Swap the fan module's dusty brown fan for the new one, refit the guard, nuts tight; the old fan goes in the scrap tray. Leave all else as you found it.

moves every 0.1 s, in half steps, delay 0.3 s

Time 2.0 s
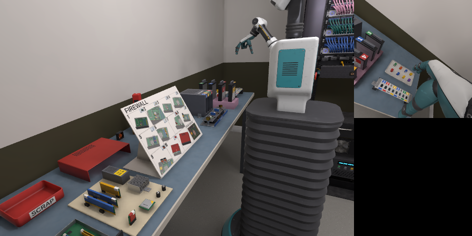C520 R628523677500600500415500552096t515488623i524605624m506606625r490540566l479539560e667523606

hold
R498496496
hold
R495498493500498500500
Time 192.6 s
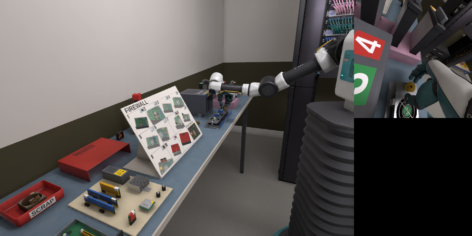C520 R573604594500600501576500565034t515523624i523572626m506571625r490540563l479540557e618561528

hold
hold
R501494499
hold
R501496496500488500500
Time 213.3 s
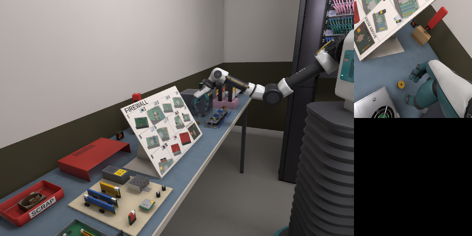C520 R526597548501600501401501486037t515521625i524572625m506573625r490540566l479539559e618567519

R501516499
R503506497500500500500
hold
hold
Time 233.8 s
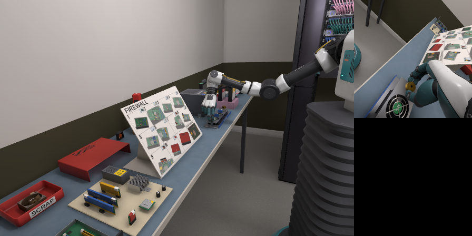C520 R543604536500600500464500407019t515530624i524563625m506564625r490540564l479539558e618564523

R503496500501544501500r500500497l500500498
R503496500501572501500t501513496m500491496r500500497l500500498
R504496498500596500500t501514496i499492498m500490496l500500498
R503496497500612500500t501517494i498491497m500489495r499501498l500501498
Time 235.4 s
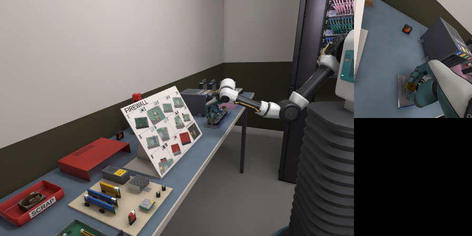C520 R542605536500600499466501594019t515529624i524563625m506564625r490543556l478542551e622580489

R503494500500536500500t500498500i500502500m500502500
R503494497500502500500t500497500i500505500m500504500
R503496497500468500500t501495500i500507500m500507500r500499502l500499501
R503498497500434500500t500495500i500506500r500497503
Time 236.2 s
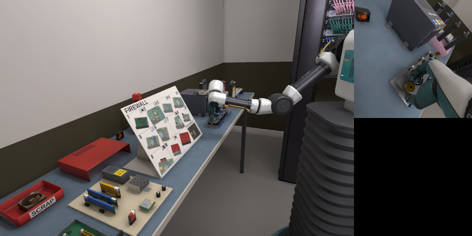C520 R543604536500600500494500600032t515523624i524570625m507571625r490540558l478541552e620579489

R501496499499382501500r500500502l500500504
R501496499499382501500r500500502
R501494499500384500500r500500502
R501496499500386500500r500500502
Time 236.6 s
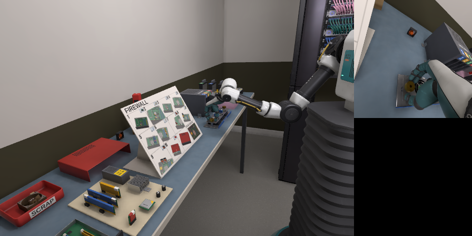C520 R543604536500600500423500564034t515522624i524571625m507571625r490540563l479539558e633587498

R501494499499384501500t500504500i500496500m500495500r500500502
R501496499497384500500
R501494499499382499500i500496500m500495500
R501494499499388499500t500503500i500496500m500495500
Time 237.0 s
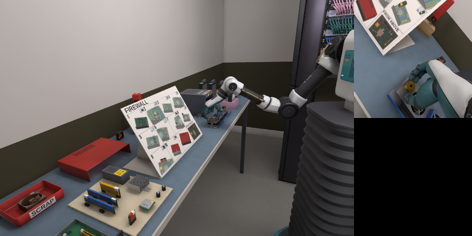C520 R543605536500600501401500488034t515522624i524571625m507571625r490540565l479539560e635583517

R501494499497402500500t500503500i500496500m500499500
R501494499499428501500i500496500m500501500
R503494497499458501500t500503501i500501500
R504496498500494500500t500501500i499498499m500497499
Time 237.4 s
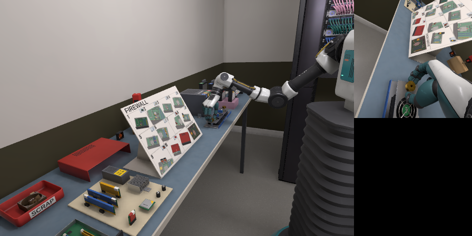C520 R543605536500600501439501421024t515527624i524566625m507565626r490540566l479539560e623569524

R504496498500524500500t501508498i499495498m499493498r500501498l500500498
R504498498500560500500t501508497r500500497l501500497
R503496500500588500500t501509497i499494499
R504496498500606500500t502510497i499493499m500494498r500500497l501501497
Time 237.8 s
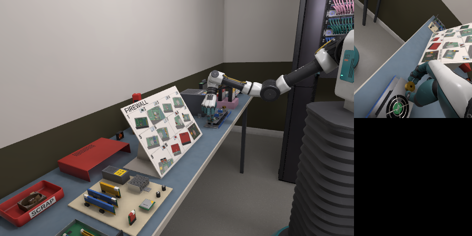C520 R542604536500600500458500409022t515529624i524566625m507566625r490540566l479539560e621567524

R503496497500616500500t502512496i499491498m500493497r500500497
R501496496500618500500t502513496i498490497m500491497l500500498
R501496496501616501500t502517494i498489496m500490496r500500497l500500498
R500496497501614501500t502518494i498489496l500500498
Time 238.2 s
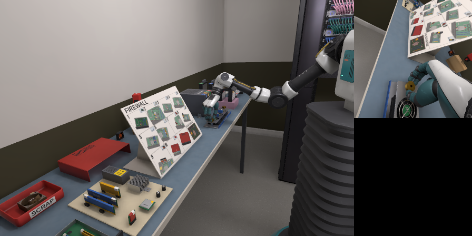C520 R543604536500600500413500451019t515531623i524566626m506564625r490540562l479540556e634580520

R501496499501616499500r500501497l500501498
R501496499501618499500l500501498
R501496499501620499500
R500496497503620500500t503519494r499501499
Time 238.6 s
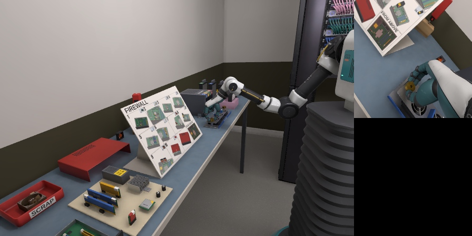C520 R543605536499600499404500529018t514531623i524564625m506563625r491540559l479540553e635587503

R500496497503620500500
R501494499503612500500
R501494499500602500500t503515495i499492498m500493497r500501499l500501499
R501494499500578500500t501506498i499497499m500497499l500500499
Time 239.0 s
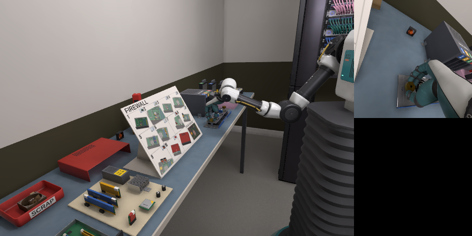C520 R543605536500600499458500591018t514530624i524564625m506562624r490541557l479541552e624581490

R501494499500550500500t500499500i500501500m500501500r500499500l500499500
R501494499500514500500t500497500i500503500m500503500r500499501l500499501
R501494499500482500500t501496500i500505500m500505500
R501496499500446500500t501494500i500507500m500507500r500500503l500500503
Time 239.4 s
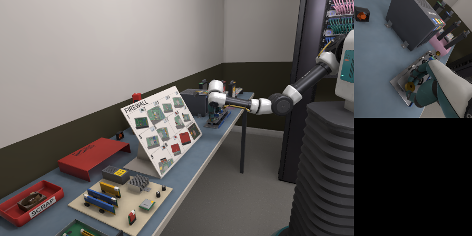C520 R542605536500600500521500598019t514529624i524564625m506563625r490542556l478541551e613571489

R503498497500418500500i500504500r500499503l501499503
R504498498500396500500t501497501l501498504
R504496498501386501500i500500501r500499506l501499505
R503496500501382501500r500500505
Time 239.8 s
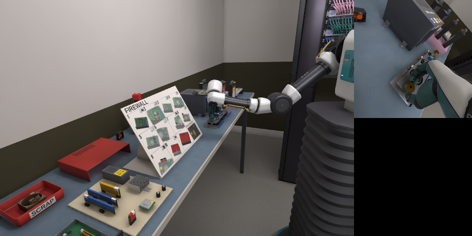C520 R542604536500600500500500600031t514524624i524570625m506569625r490541559l478541553e619577489

R501496499501382501500
R501496499500382500500r500500502l500500501
R501498499500382500500l500500501
R501498499500384500500r500500501
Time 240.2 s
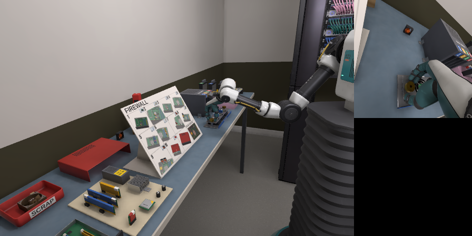C520 R543604536500600500429500570034t515522625i524571626m506571625r490540565l479539558e632586496

R501496499500384500500t500503500i500496500m500499501
R501494499499384499500t500506500i500494500m500496501
R503496500499380499500t500506500i500494500
R501496499497386500500t500506500i500495500m500494500
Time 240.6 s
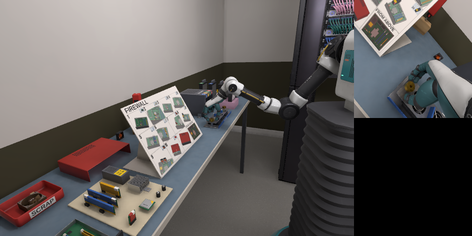C520 R543605536500600501400500497034t515522625i524571626m506571625r490540566l479539560e636584515

R501494499497394500500t500502499i499497499m500498499
R503494497497418500500t500507498i499494498m500497498r500500499l500500499
R504494498499442499500t501515495i498491497m500494497r500500497l501500497
R504494498500468500500t501521493i499489497m499491497
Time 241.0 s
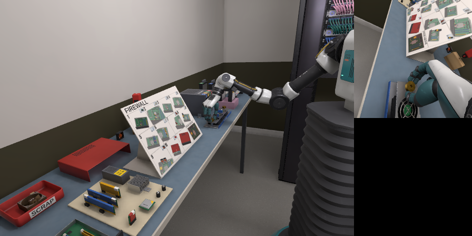C520 R542605536499600501434500425022t515529625i524566626m506566626r490540566l479539560e625571524

Rr500500497
R503494497500498500500t501520493i498488496m500491496r500500497l501500498
Rt501520493m500490496l500500498
R501494499r500500497l500500498
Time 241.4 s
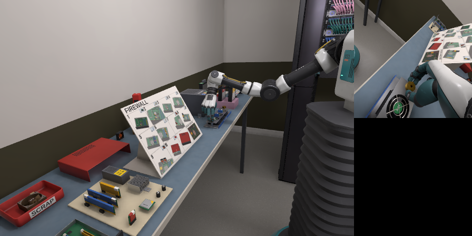C520 R542605536499600500464500407018t516531624i524564625m506564625r490540563l479539557e618564524

Rt501521493r500500497l500500498
hold
R501494499500504500500r500501498l500501498
R501494499500516500500
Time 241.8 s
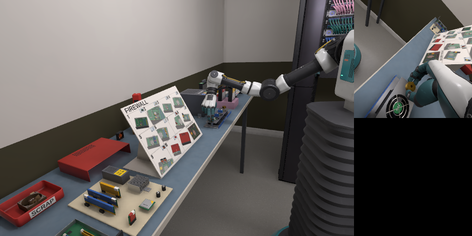C520 R543605536500600500464500407018t516531624i523564625m506564624r490540560l479539555e618564523

R501494499500536500500
R501494499501564501500t501520493r499501498l500501499
R501496499501590501500
R503496497500606500500
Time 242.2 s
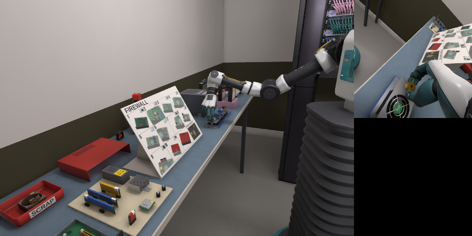C520 R543605536500600500458500409018t515531624i523564625m506564624r491541558l479540553e621567524

R503496497500616500500i499489497r500502499l500501499
R503496497500618500500
R501494499500616500500
R501496499500616500500
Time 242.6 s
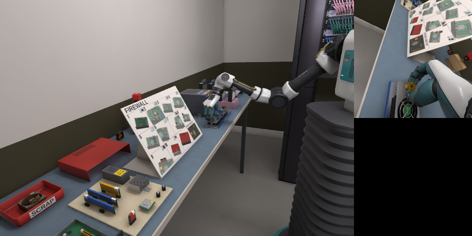C520 R543605536500600500412500452018t515531624i523563625m506564625r490541556l478541552e634581520

R501496499501616499500t502515496i498492498m500492497
R501494499501618499500t502516495
R501496499501620499500i498491497
R503496500503622500500t502515495i499492497
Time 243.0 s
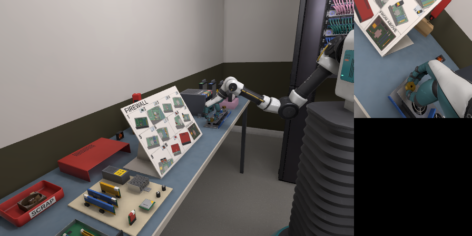C520 R543605536500600499405500531018t514531624i524563625m506564625r490543556l478542551e634587502

R503494500503620500500
R503494500501612499500t502514496i499493498m499493497
R503494500501600499500t501512497i499495499m499494498
R503494500501576499500t500504499i499498499m500498499
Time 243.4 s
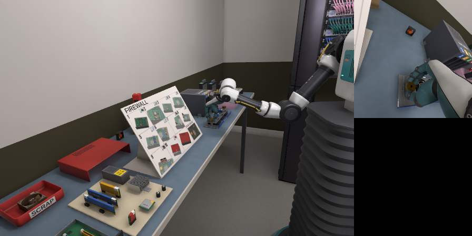C520 R542605536499600499460500592018t515530624i524563625m507564625r490543556l478542551e623581490

R503494500501546501500t500499500i500501500m501501500
R504494498500510500500t500497500i500504500m501504500
R504494498500478500500t500496500i500506500m500505500
R503496497500442500500t501495500i500508500m500506501r500498504l501498502
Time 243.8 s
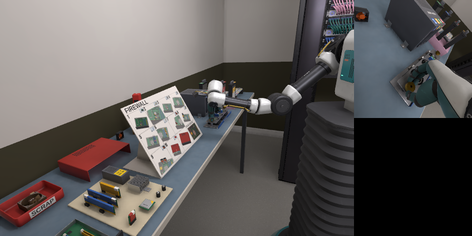C520 R542605536500600500521500598020t514529624i524563625m506564625r490543556l478542551e613571490

R503498497500416500500i500505500r500499504l501497504
R501498499500396500500r500498507l500499504
R501498499500386500500i499500500l500499503
R503496500501382501500r500500504
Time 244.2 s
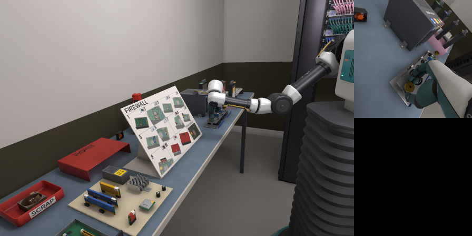C520 R543604536500600500499500600031t515524624i524570625m507570625r490542558l478541552e620578489

R501496499501380501500r500500502l500500502
R501496499500380500500r500500502l500500502
R501496499500384500500
R501496499499386501500r500500502l501500502
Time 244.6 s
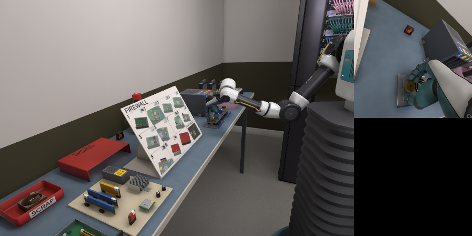C520 R543604536500600500428500569034t515522624i524571625m507571625r490541564l478539556e632586497

R503496497497384500500t500503500i500497500m500496500l501500502
R501496499499382499500t500505500i500495500m500494500
R501496499499382499500
R501494499497388500500t500504500i500495500m500495500
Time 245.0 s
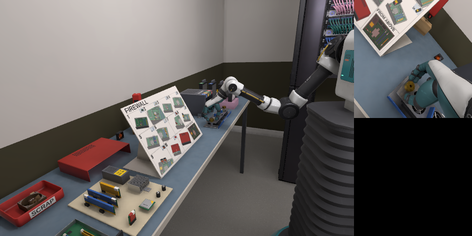C520 R542604536500600501400500495034t515522624i523571625m507571626r490541566l479539558e636584515

R501494499497396500500t500504500i500496500m500499500
R501494499499420501500t499500500i500499500m500499499
R503494497500446500500t500505498i500497499m499496498r500500499l500500499
R505494497500482500500t501514496i499493498m499492497r500500497l500500497
